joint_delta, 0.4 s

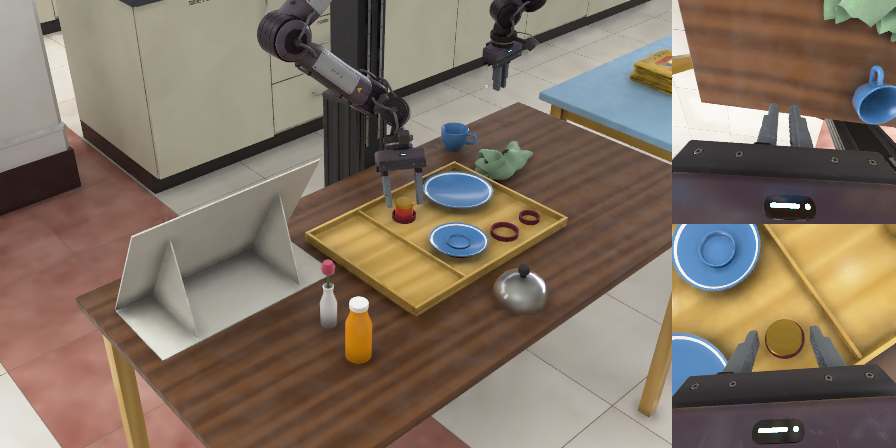R joints -23 49 -58 104 51 -55 71, 230 -306 53, 38 -37 -85, -69 -72 0, 62. L joints -3 57 -44 125 -76 -57 118, 206 227 145, 0 8 -100, -23 -97 -8, 12. Torso joints 926. Base. Camera 1028 -1697 1062, -48 68 -56, 82 58 -1

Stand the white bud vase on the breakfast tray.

R490559461626675448388500 L502499500500495500503500 B500500500
